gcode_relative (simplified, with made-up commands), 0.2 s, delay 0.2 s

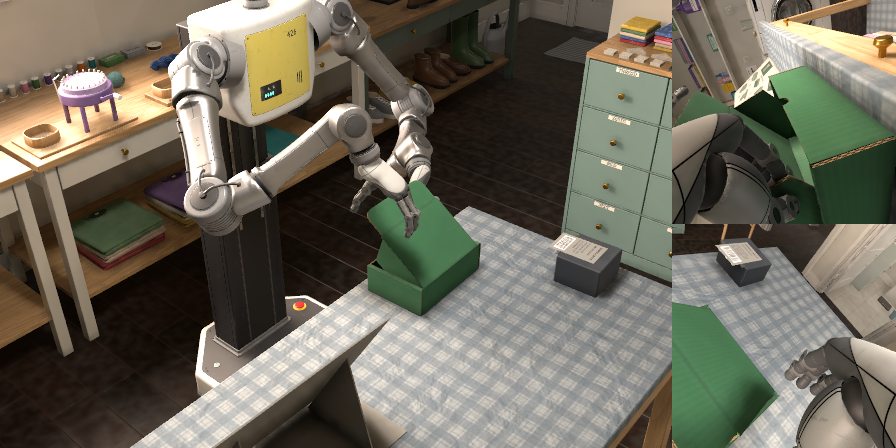R 614 -186 1108, -19 -8 -98, 93 30 -20, 104, tips 8 -15 130, 25 117 132, 7 118 132, -12 118 129. L 610 43 984, 93 -8 -35, 7 100 -6, 0, tips 18 -48 131, 24 -61 134, 6 -61 135, -11 -63 131. Base. Camera 1544 -1327 2059, -57 61 -55, 74 67 -4

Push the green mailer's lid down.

T1 G91 G1 X-12.6 Y44.9 Z-12.6 A-0.8 B4.4 C-5.3 S103.6
T2 G91 G1 X0.1 Y0.8 Z-0.1 A0.0 B0.0 C0.0 S0.4
T2 M100 (ring) 0.0 1.2 0.0
